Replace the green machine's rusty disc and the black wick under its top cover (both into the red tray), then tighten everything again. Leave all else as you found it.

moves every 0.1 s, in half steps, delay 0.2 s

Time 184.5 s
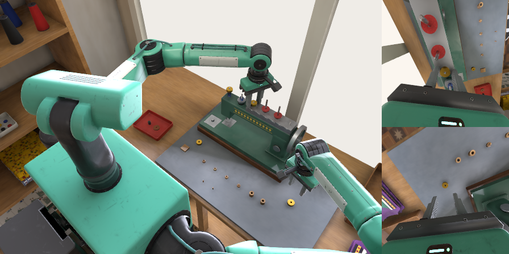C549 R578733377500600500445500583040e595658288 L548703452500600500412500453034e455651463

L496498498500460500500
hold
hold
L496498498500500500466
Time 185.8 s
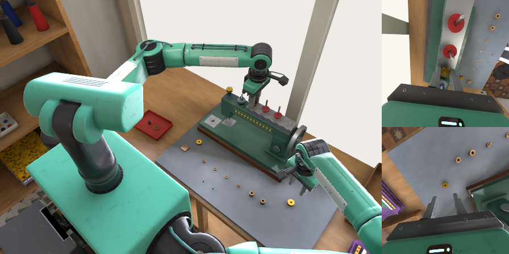C549 R578733377500600500445500583040e595659287 L548703452499600500428500430023e455652463

L496498498498614500500
L496498498498614500500
L496498498498616500500e504502498
L496498498498616500500
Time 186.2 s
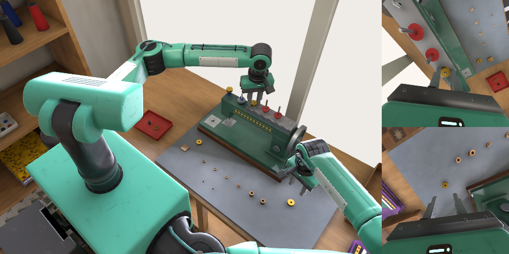C549 R578733377500600500445500583040e595658287 L548703452500600501400500500023e455652463

L496498498498614500500
L496498498498616500500e506506497
L496498498498616500500
L496498498498614500500e504502498
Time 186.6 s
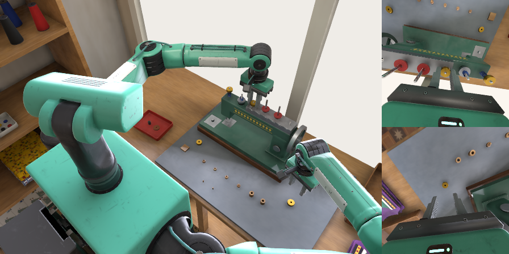C549 R578733377500600500445500583040e595659287 L548703452501600500432500574023e455653463

L496498498500616500500
L496498498500616500500
L496498498500616502500e507502495
L496498498498614502500
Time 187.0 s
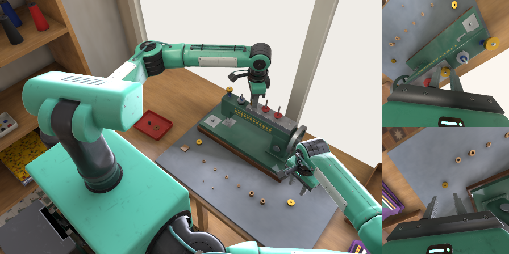C549 R578733377500600500445500583040e595658288 L548703452501600500508500600023e454653463

L496498498498616500500
L496498498498616500500e504502498
L496498498498616500500
L496498498498616500500
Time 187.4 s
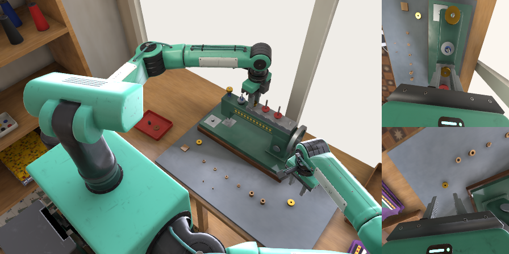C549 R578733377500600500445500583040e595659287 L548703452500600500579500562023e455654463

L496498498498616500500e505500495
L496498498498616500500
L496498498500616500500
L496498498500616500500e508500497
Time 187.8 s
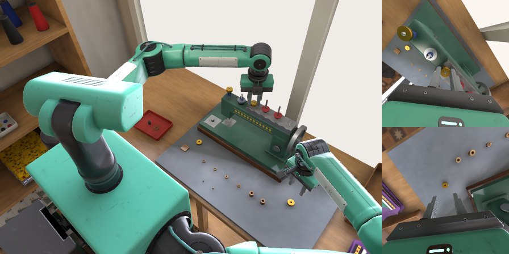C549 R578733377500600500445500583040e595659287 L548703452500600500599500484023e455653463

L496498498500616500500
L496498498500612500500
L496498498498596502500
L496498498498570502511
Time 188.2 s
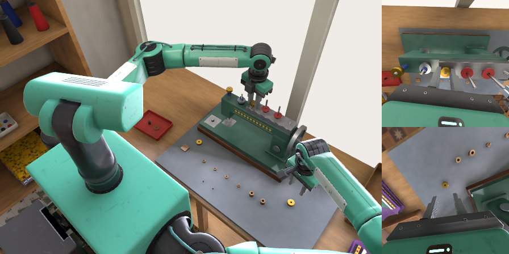C549 R578733377500600500445500583040e595659287 L548703452500600500555500416023e455653463

L496498498500540500500e504500498
hold
hold
L496498500500494500500
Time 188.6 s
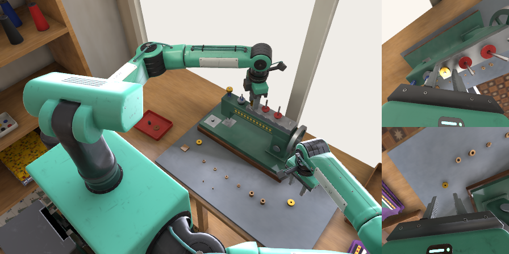C549 R578733377500600500445500583040e595659287 L548703452500600500514500401034e455654463

L498498500500464500500
Re501502508 L498498500500432500500e506500497
L496498500500406500500
L496496500500392500500
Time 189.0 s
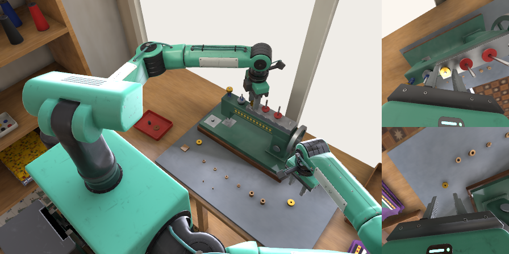C549 R578733377500600500445500583040e595658288 L548703452500600500537500407034e455654463

L496498498500386500500e502498498
L496498498502384500500
L496498500502384500500
L498498500502384500500
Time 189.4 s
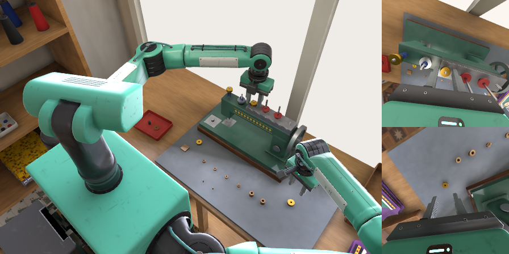C549 R578733377500600500445500583040e595658287 L548703452500600499588500452034e455654463

L496500500500384500500e504500498
L496498498500384500500
L496496498502384500500
L498498498502386500500e502502498
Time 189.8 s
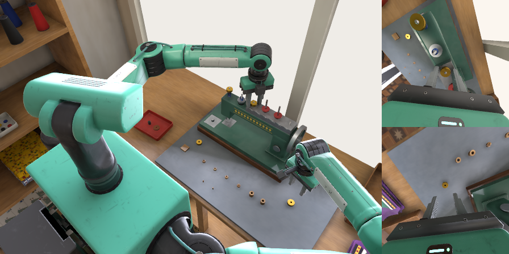C549 R578733377500600500445500583040e595659287 L548703452500600500595500533034e455654463

Re500502504 L498498500500384498500
L496498500500384498500e506496497
Re500510502 L496502500500384500500
L498492500502386500500
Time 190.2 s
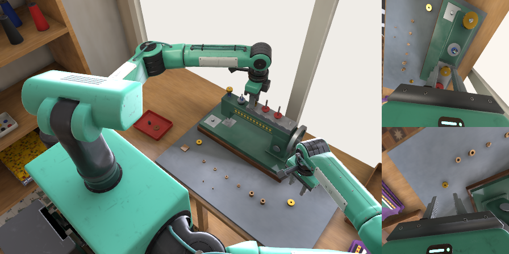C549 R578733377500600500445500583040e595658288 L548703452501600500540500592034e455653463

L496496498500384500500
L494502499500384500500
L496498500500384500500
L498498500500384500500
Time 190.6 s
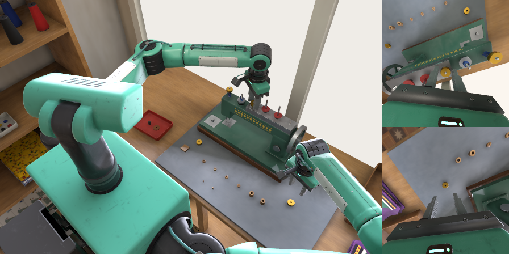C549 R578733377500600500445500583040e595659287 L548703452500600500460500592034e455652463

L498498498500384500500e507500495
Re500502504 L496498498502386500500
L496498500502386500500
L496494500502384498500
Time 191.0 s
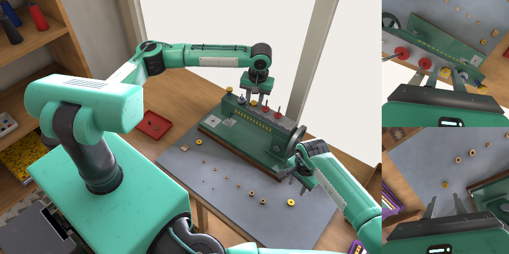C549 R578733377500600500445500583040e595659287 L548703452500600500405500532034e455653463

L496500500500384500500
L496498500500388500500
L498500498500406500500e502500498
L496498498502428498500
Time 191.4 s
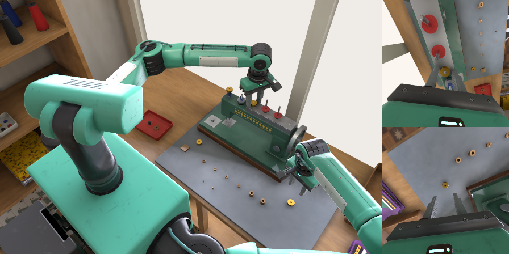C549 R578733377500600500445500583040e595659287 L548703452499600500412500453034e455652463

L496498498502460500500
hold
L498498500500498500500
L498498500500500498466
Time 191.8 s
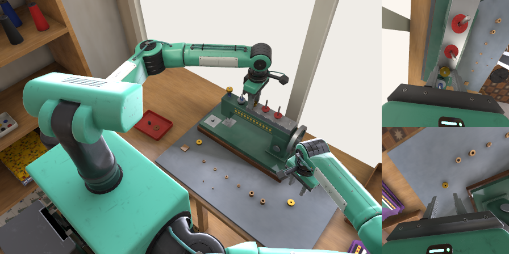C549 R578733377500600500445500583040e595658288 L548703452499600501440500420034e455652463

hold
hold
hold
hold
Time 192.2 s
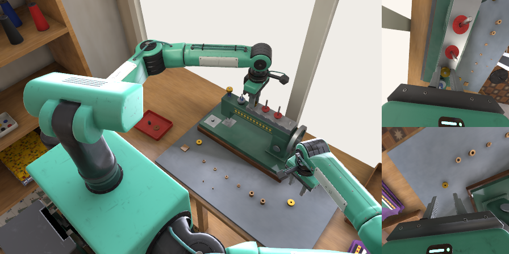C549 R578733377500600500445500583040e595658288 L548703452500600500440500420023e455652463

hold
L496498498500534500500
L496498498500572500500
L496498500498598500500e502502498
L496498500498608500500
L496498500500614500500
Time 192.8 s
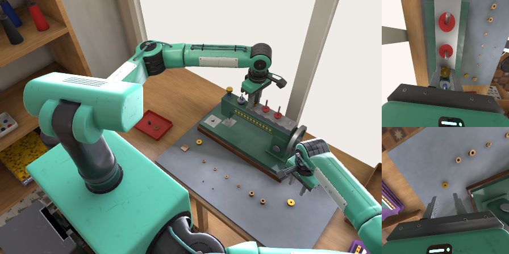C549 R578733377500600500445500583040e595658288 L548703452500600501418500443023e455652463

L496498500500616500500e506502497
L496498500500616500500
L496498500500616500500
L496498500500614502500e507502495
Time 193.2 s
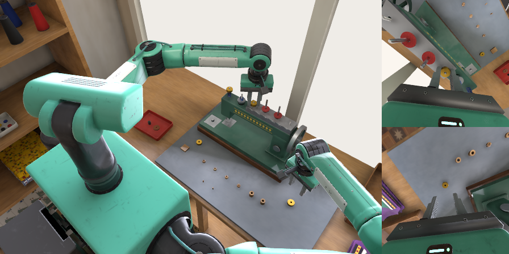C549 R578733377500600500445500583040e595658288 L548703452501600500402500521023e455653463

L496498500500616502500
L496498500500616500500
L496498500500616500500e508498497
L496498498500616500500
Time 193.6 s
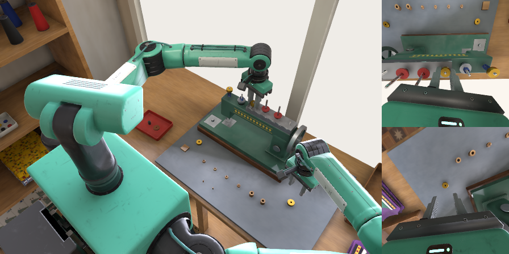C549 R578733377500600500445500583040e595659287 L548703452500600500449500586023e455653463

L498498498500616500500
L498498498498614500500
L498498498498616500500e506500497
Re500506502 L496498498498616500500
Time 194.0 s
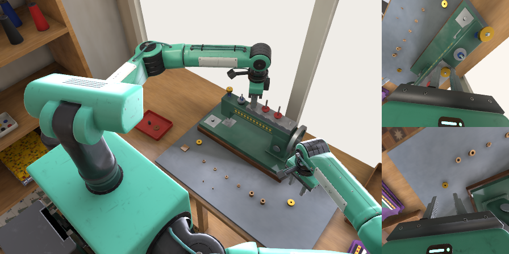C549 R578733377500600500445500583040e595658288 L548703452500600500538500593023e455654463

L496498498498616500500e504502498
L496498498500616500500
L496498498500618500500
L496498498498616500500e507498495
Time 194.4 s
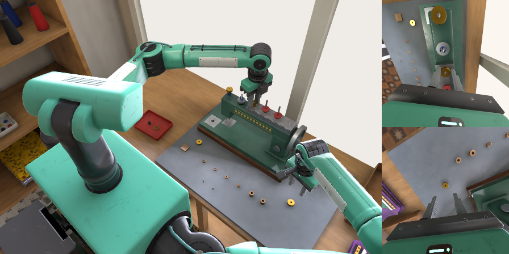C549 R578733377500600500445500583040e595658287 L548703452500600500594500535023e455653463

L496498498498616500500
L496498498500616500500
L496498498500616500500
L496498498500616500500e506500497
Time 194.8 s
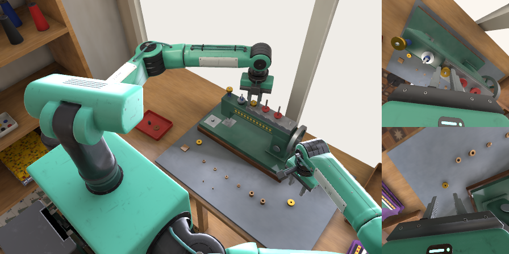C549 R578733377500600500445500583040e595660287 L548703452500600500593500464023e455653463

L496498498498612500500
L496498498498596502500
L496498498500570502511
L496498498500540500500
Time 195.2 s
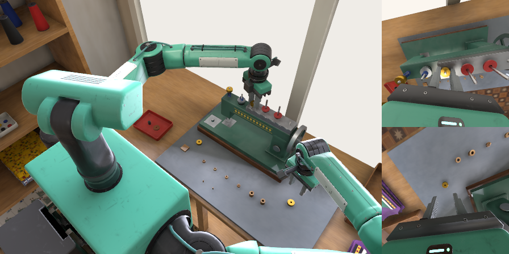C549 R578733377500600500445500583040e595658287 L548703452500600500538500408023e455653463

hold
hold
L496498500500494500500
L496498500500466500500e504496496
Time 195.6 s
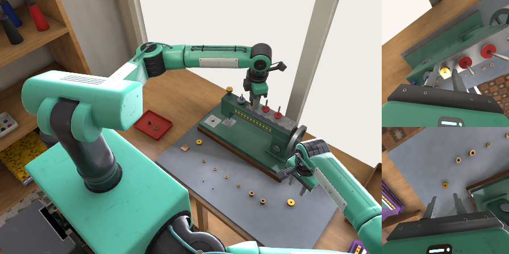C549 R578733377500600500445500583040e595658287 L548703452500600500514500401034e455654463

Re500504504 L496498498500432500500
L496496500500406500500
L498494500502392500500
L496502500502386500500
